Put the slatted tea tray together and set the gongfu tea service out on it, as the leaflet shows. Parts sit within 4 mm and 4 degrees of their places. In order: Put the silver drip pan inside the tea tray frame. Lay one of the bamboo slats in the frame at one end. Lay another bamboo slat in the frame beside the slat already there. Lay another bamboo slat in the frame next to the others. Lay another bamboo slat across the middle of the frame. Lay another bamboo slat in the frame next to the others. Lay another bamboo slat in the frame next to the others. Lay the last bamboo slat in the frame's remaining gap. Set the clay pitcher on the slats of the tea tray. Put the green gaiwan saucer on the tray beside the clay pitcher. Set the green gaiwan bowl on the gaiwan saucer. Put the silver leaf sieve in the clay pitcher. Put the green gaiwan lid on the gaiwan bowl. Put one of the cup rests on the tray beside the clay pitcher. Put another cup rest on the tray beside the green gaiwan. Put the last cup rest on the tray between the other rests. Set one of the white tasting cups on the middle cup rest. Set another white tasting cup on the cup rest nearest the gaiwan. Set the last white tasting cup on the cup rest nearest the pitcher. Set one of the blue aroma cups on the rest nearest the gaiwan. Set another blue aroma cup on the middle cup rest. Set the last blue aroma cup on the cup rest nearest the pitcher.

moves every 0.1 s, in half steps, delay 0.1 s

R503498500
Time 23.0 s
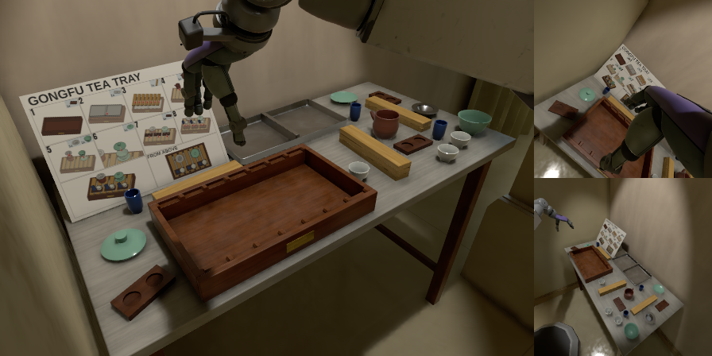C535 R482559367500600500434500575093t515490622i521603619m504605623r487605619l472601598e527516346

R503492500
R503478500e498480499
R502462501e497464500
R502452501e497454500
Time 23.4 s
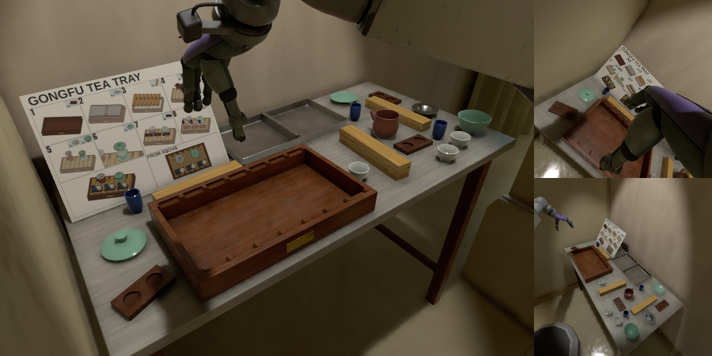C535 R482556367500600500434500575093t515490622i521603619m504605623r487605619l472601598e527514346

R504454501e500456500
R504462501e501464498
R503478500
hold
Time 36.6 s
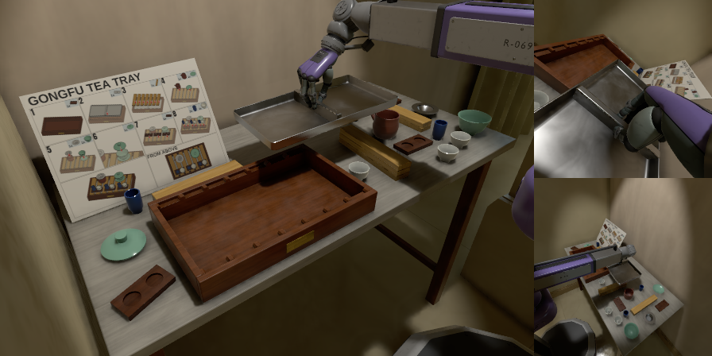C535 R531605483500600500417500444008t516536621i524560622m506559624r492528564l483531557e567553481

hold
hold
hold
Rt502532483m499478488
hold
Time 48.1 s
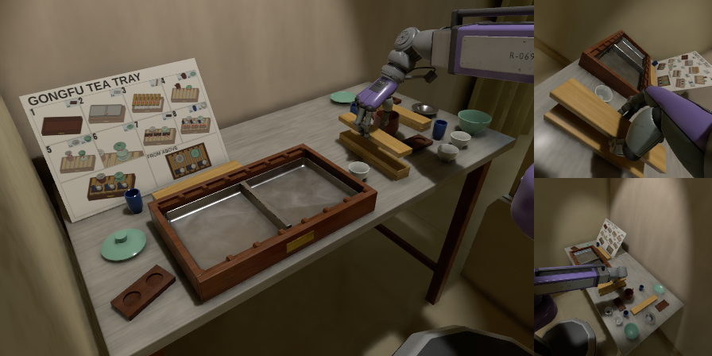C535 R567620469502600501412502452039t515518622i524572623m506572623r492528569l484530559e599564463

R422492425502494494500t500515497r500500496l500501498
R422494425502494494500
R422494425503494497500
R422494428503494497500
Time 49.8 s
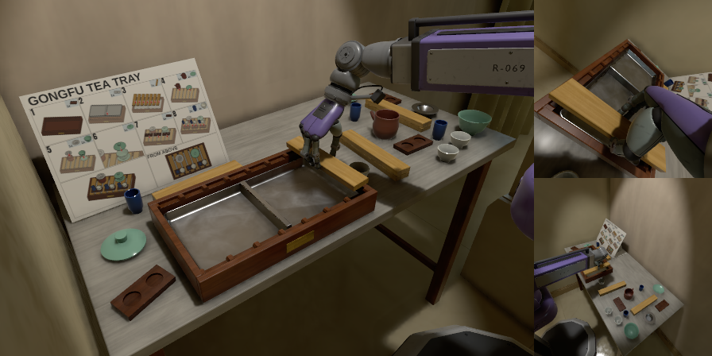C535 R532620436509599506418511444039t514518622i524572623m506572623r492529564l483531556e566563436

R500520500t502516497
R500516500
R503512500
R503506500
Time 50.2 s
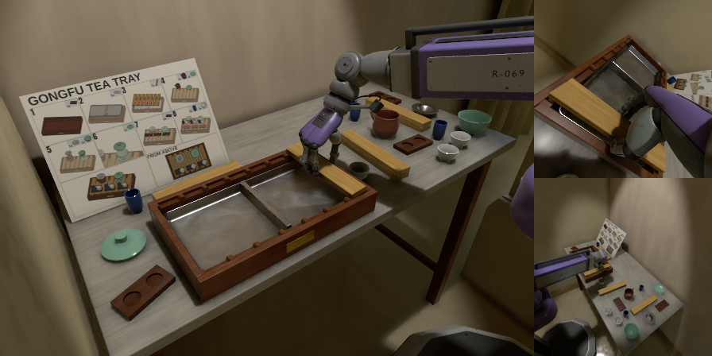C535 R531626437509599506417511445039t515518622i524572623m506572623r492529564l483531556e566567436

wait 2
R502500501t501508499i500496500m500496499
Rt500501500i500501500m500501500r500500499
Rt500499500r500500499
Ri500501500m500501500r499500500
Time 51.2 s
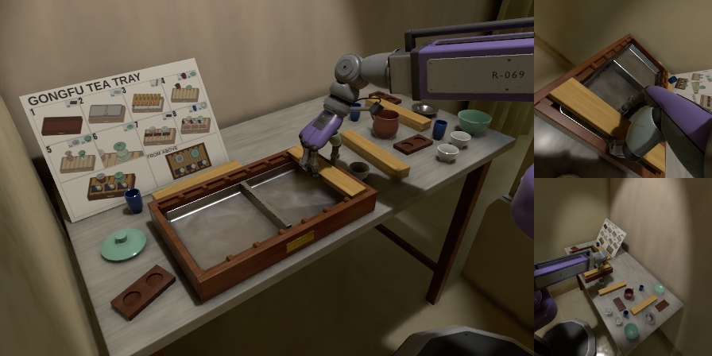C535 R532627437509599506417511445043t515516622i524574623m507574623r492529564l483531556e566568436

Ri500506500r500499506l500500509
Ri500503500r499502509l500501510
Rt500501500r499502506
Rt500502500r499502505l500501504
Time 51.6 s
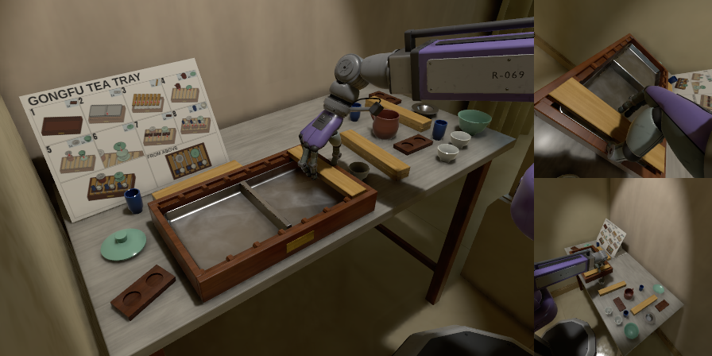C535 R531627437509599506417511445056t515510622i524581623m507581623r492529572l482531564e566568436

R503490500r500501503l500501502
R503474500t500502500l500501502
R506456505l500501502
R515444513t500502500r500500501
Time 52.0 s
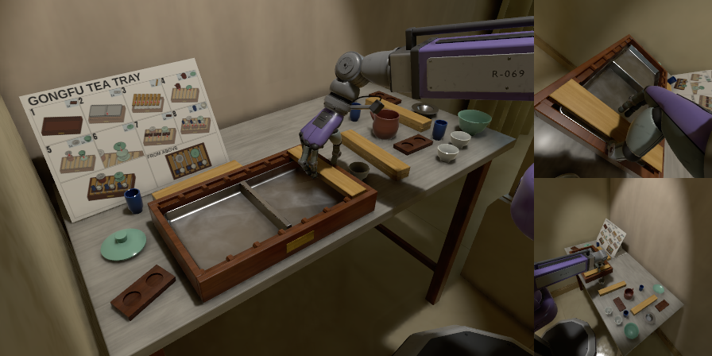C535 R532624437509599506417511445054t515512622i524581623m507581623r491531577l482532568e567566436

R535452530497502503500
R560476553496504505500l500500501
R578500569496506505500
R584510577496506505500l500500501
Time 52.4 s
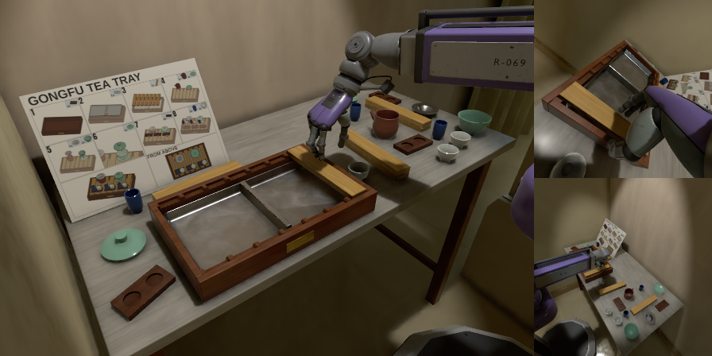C535 R538616443507600505416509446052t515514622i524581623m507581623r491531578l482533569e573559441

R587512577496506505500
R586512578496506505500
R584514574497504503500l500500501
R583514576497504503500
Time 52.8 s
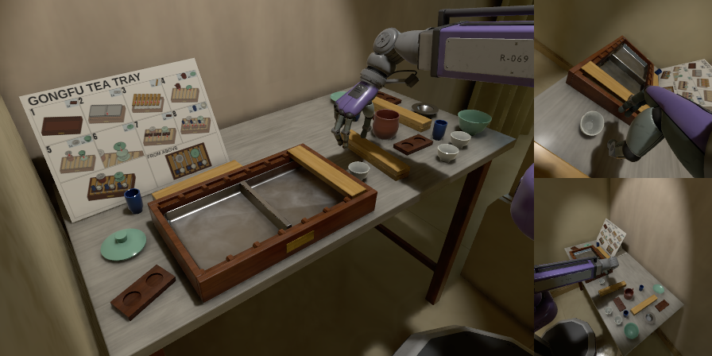C535 R555618458503600502414503450052t515514622i524581623m507581623r491531578l482533570e589562454

R573520568499504504500
R556532551499504502500
R536536531500502500500
R517534514
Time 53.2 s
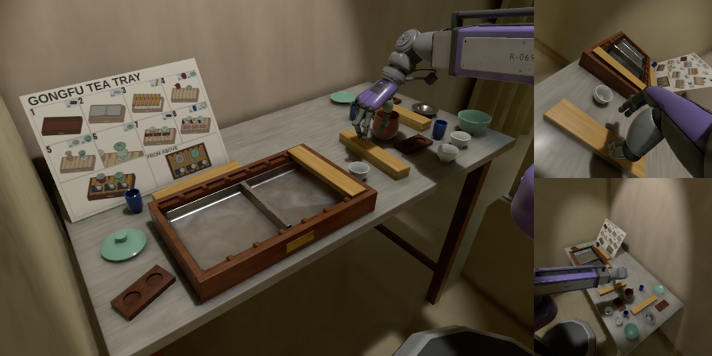C535 R570623472500600500412500452052t515514622i524581623m507581623r491531579l482532570e602567466

R505522504
hold
R501502498
hold
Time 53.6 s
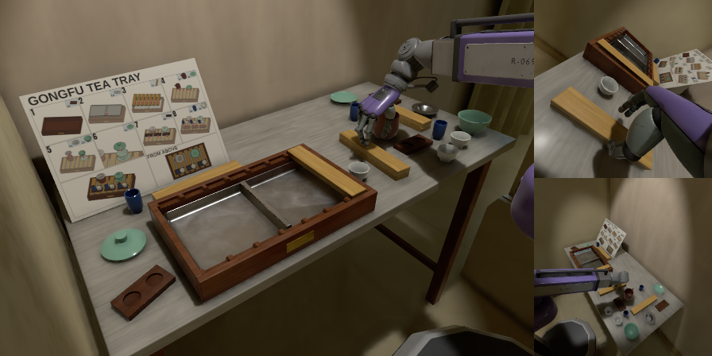C535 R572628474500600500412500452052t515514622i524581623m507581623r491531579l482532570e603571468

hold
hold
R500508500t500497500i500503500m500503500
R500518500500502500500
R500528500
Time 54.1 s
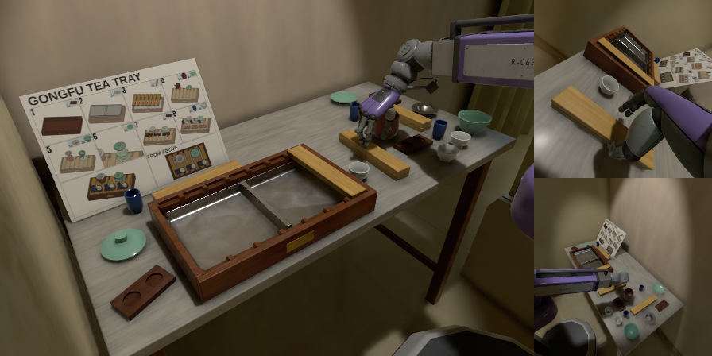C535 R572628473500600500412500452053t515514622i524581623m507582623r491531579l482532570e603572467

R500532500
R500528500
R501518498
R501508498
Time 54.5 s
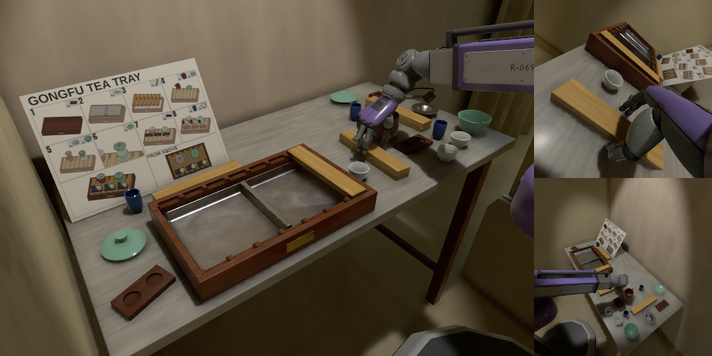C535 R571635474500600500412500453057t515511622i524583623m507584623r491531579l482532570e603577468

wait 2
Rt500502500i500499500m500498500
Rt500505500i500496500m500495500
Rt500508500i500492500m500491500
Rt500510500i500490500m500490500
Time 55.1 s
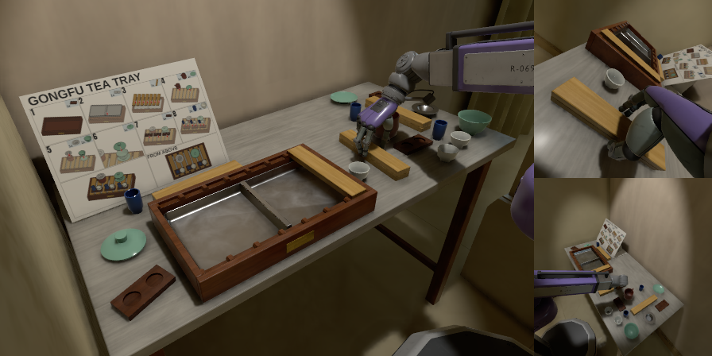C535 R571636473500600500412500453052t515514622i524581623m507581623r491531579l482532570e603578468

Rt500508500i500490500m500495500
Rt500498500i500495500m499500500
Rt500499499m500497499r500500499l501500500
Rt501506498i499495499m500494498r500499496l501499497
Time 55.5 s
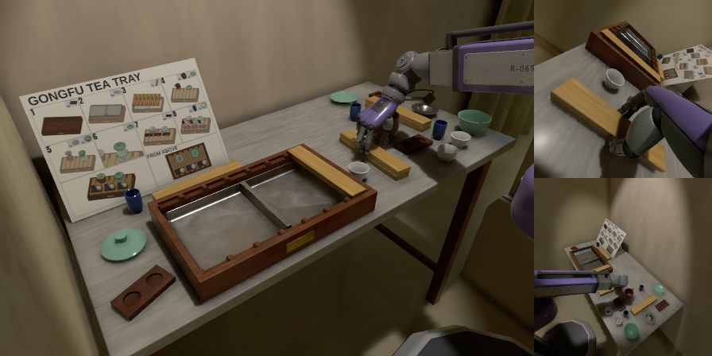C535 R571636473500600500412500453042t515517622i524574623m506575623r491531579l482532570e603578468

Rt502513497i499493499m500492498l502499496
Ri499494499r500499496
R500496500t501516497i499491499m500491498r500499496l502499496
R500482500r500499496l501499496
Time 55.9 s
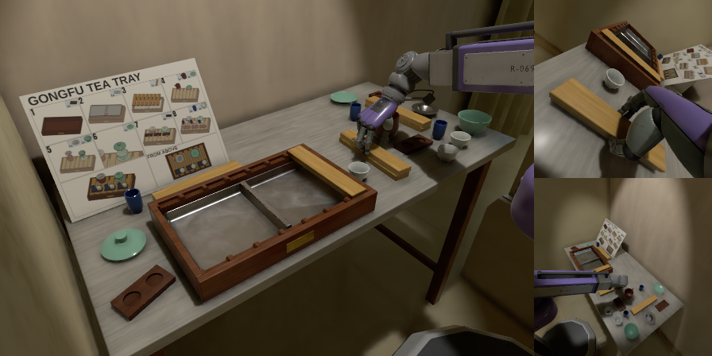C535 R571636473500600500412500453040t515518622i524573623m506573622r492530575l483531566e603578468

R500462500r500499496l501499496
R494438492r500499496l501499496
R483420483500498500500r500499496l501500497
R459428462r500499496
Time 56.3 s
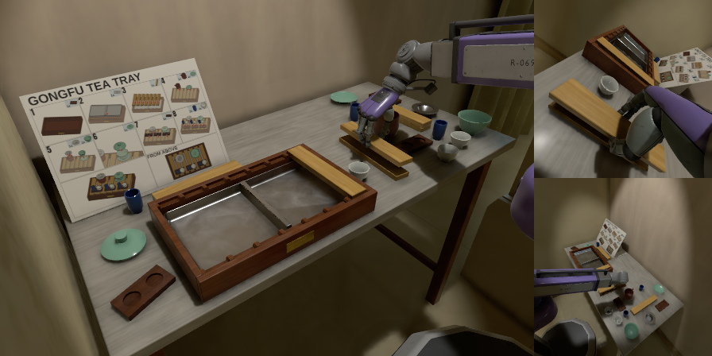C535 R570627473500600500412500453039t515518622i524572623m507572623r492529570l484530561e603572467

R437450444500496500500r500499496l500500498
R421472430499496502500
R416482426499496502500t502516497r500500496l500501499
R413488423499494502500
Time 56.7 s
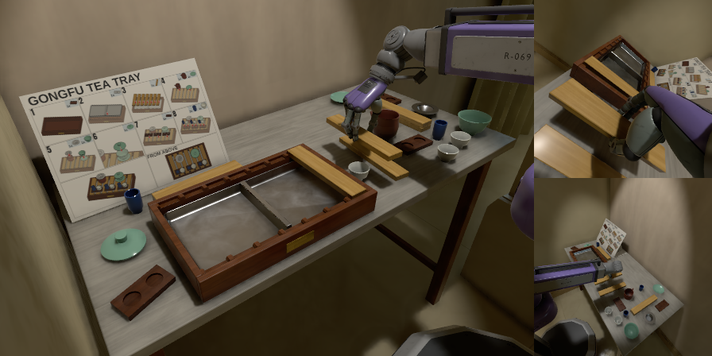C535 R557617461500600500413500451039t515518622i524572623m507572623r492528567l483530558e593563458

R412490422499494502500
R413490423499496502500
R415488424499496502500
R413488423500494503500r500501497l501500500
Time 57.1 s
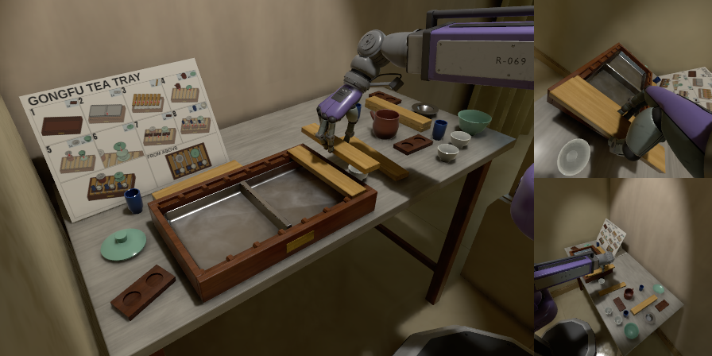C535 R539615445501600500415501447039t515518622i524572623m507572623r492528566l483531557e578561446

R416490426
R430504437499496502500
R445520453
R471528475
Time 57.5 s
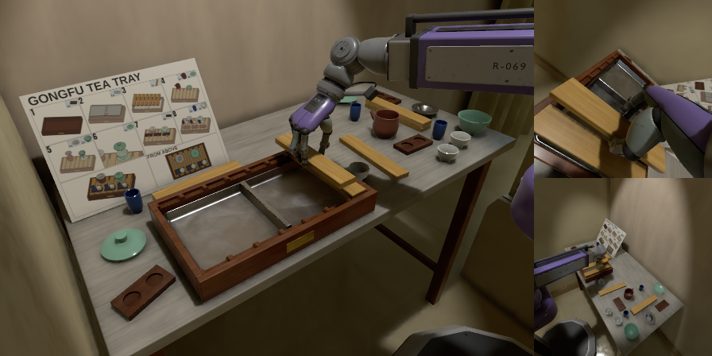C535 R523615431501600500417501444039t515518622i524572623m507572623r492529564l484531556e564560434

R491526492
R501516498
hold
hold
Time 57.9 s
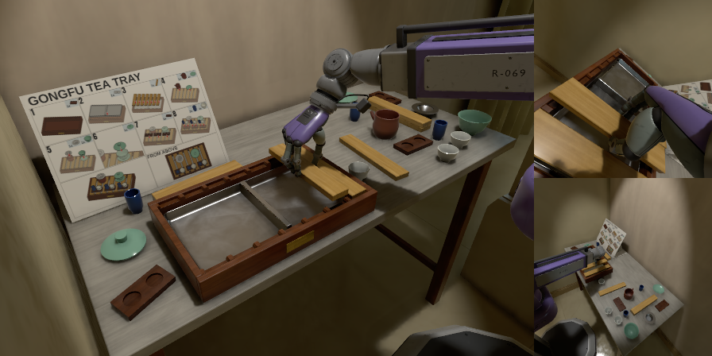C535 R520620429501600500417500445039t515518622i524572623m507572623r492529564l484531556e560565432

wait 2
R500510503499498502500
R500522503
R500526503500498500500
R503522500
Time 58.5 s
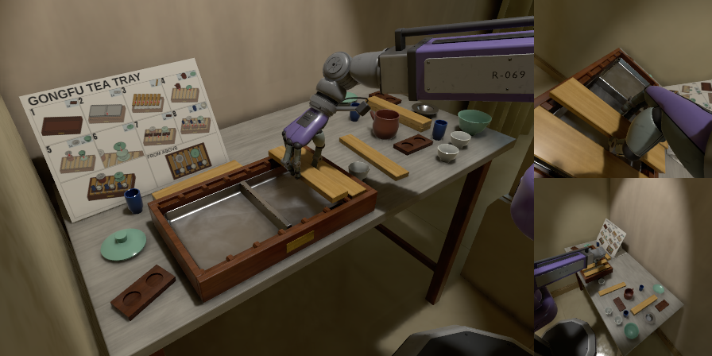C535 R520622429500600499417500444039t515518622i524572623m507572623r492529564l484531556e560567433

R503516500
R500510500t500516497i500492499l500500501
R500506500
Rt500515497m499492498
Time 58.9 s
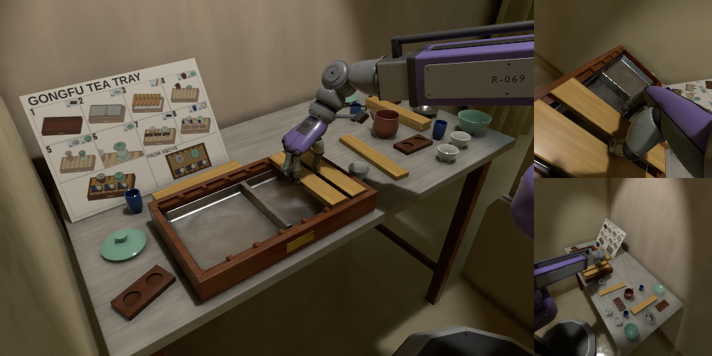C535 R520626429500600500418500443039t515518622i524572623m507572623r492529564l483531556e560570433

hold
hold
Rt501500500i500505500m501504500r500500501l502500500
Rt501500500m501503499r500500501
Ri500506500m502503499r500500499
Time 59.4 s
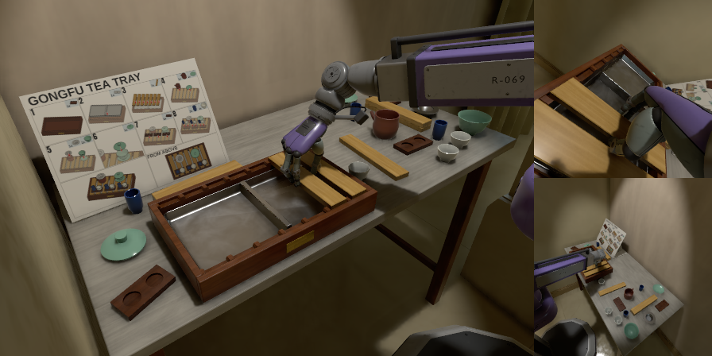C535 R519627429500600500417500444040t515517622i524573623m506573623r492529564l483531556e560570433

Rt500501500i501504500m501504500r500500499
Ri500501500m500503501
Ri500499500m499501501
Rt500501500
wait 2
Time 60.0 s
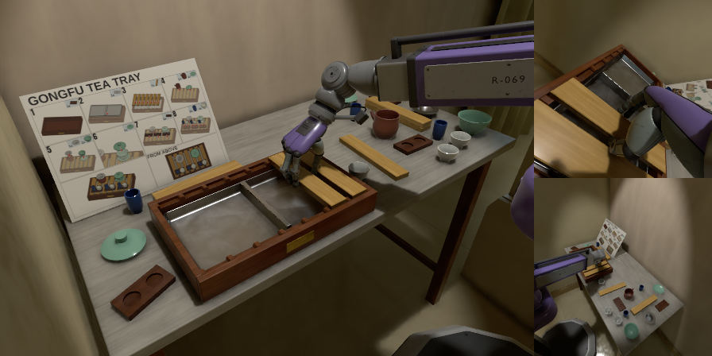C535 R520627429500600500418500443045t515517622i525577623m507577623r493529565l484531556e559570433

R503494500
R503486500
R502478501
R503472503
R509458508i499500500m499500500
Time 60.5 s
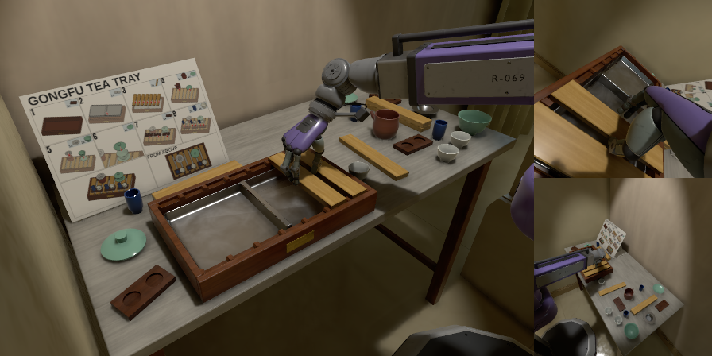C535 R520625429500600500418500443045t515517622i525577623m507577623r493529565l484531556e560568433

R521450515i498501500m498500500
R544462535500502500500i498501500
R565484556500504500500i498501500
R579500568500506500500m499501500
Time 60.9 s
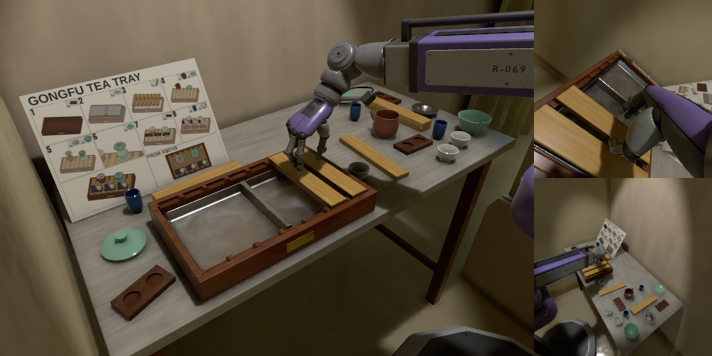C535 R524616432500600500417500444045t515518622i523578623m505577623r493529565l484531556e564562435

R581506569
R581508569500504500500
R582510570500506500500
R582510570
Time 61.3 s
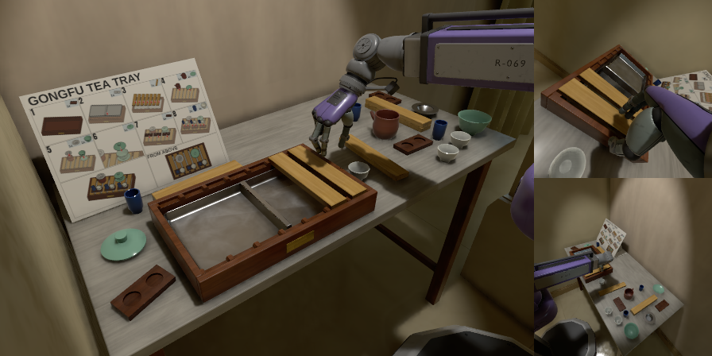C535 R540617446499600499415499447045t515518622i522578623m504578623r493529565l484531556e578562446

R582510570501504498500
R582510570501504498500
R581510569501506498500
R578516566
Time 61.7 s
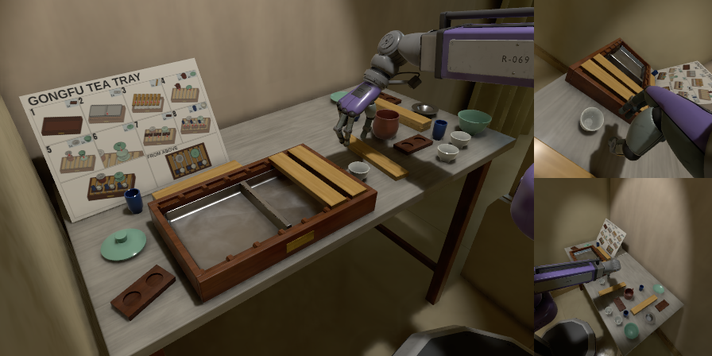C535 R556619461499600499414498450045t515518622i522579623m504578623r493529565l484531556e592564457

R571526561500504497500
R550540543
R529550525501502498500
R511542509
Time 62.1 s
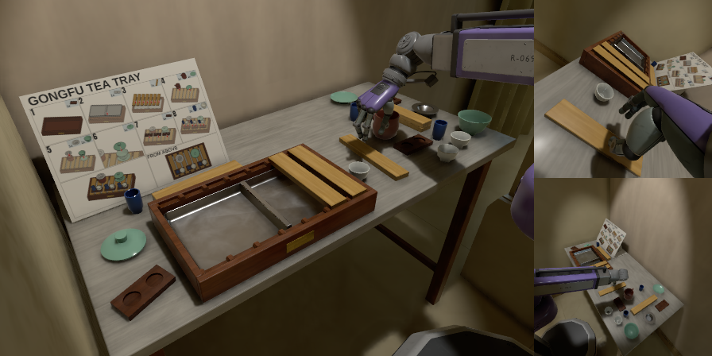C535 R570625472499600499412499452045t515518622i522579623m504578623r493529565l484531556e602569467

R504530501
R501514498501500498500
hold
hold
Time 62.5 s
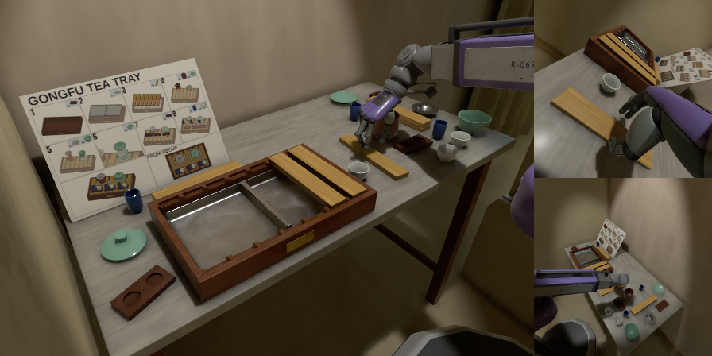C535 R572631474500600500412499453045t515518622i522579623m504578623r493529565l484531556e603574468

hold
hold
R500510500t500494500i502504500m502505500r499501507l499502514
R500520500501500498500t500493500i502506500m502506500l498501514
R500526500i502505500l499502511
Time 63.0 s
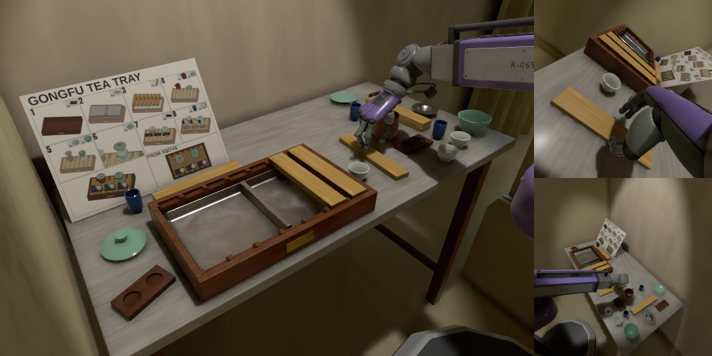C535 R572632474500600500412500453047t515517622i522579623m505579623r493529567l484531559e603575468

R500528500r499501503l499501505
R502526501r499501503
R502522501r499501503
R500512500r500501503l501501502
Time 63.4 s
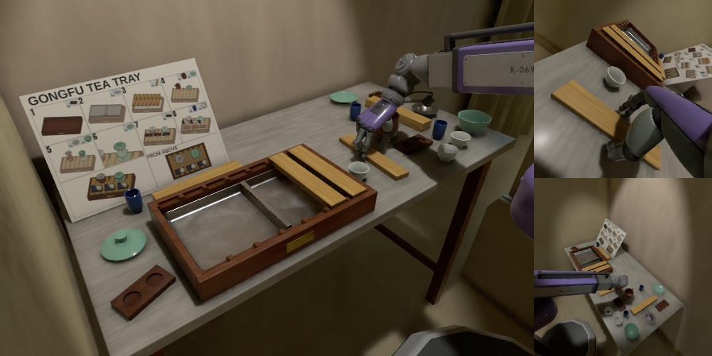C535 R571638474501600500412501453058t515511622i524584623m506584623r492531575l481532569e603580468

hold
R501500498r500500501
hold
hold
hold
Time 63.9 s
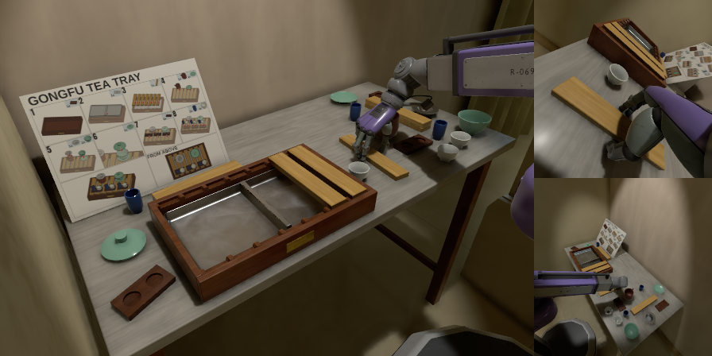C535 R571640474501600500412501453058t515511622i524584623m506584623r491532578l482532571e603581468

Rt500503500m500496500
Rt500507500i500496500m500493500
Rt500510500i500493500m500490500
Rt500510500i500491500m500489500
Ri500493500m500499500
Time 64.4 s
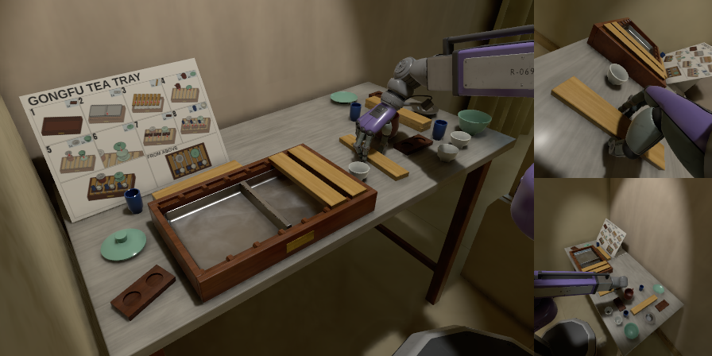C535 R571640474501600500412501453044t515519622i524579623m506576623r491532578l482532571e603581468

Rt500493500i500493500m500502500
Rt500497499m500496499
Rt500504498i499493499m500492498r500499497l501500498
Rt501512498i499492499m500490498r500499496l502499496
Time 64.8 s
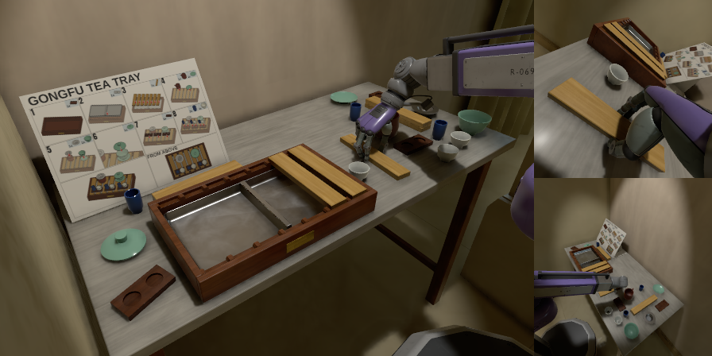C535 R571640474501600500412501453043t515515622i524573623m506574623r491531578l482532571e603581468

Rt501514497i499492498r500499496
Rt501516497i499490498m500491498r500499496l502499496
Rr500499496l502499496
R501490498r500499496l501499496
R500474500r500499496l501499496
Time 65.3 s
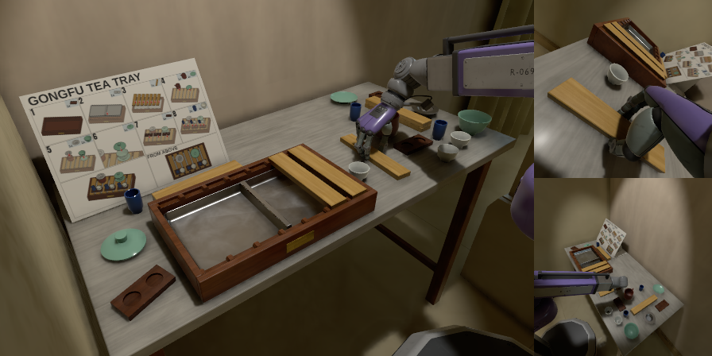C535 R571640474501600500412501453039t515517622i524571623m507571623r492530573l483531565e603581468

R498452499r500499496l501500496
R495428496r500499496
R485420484r500499496l501500498
R466424469500498500500i499491499r500499496l500500498
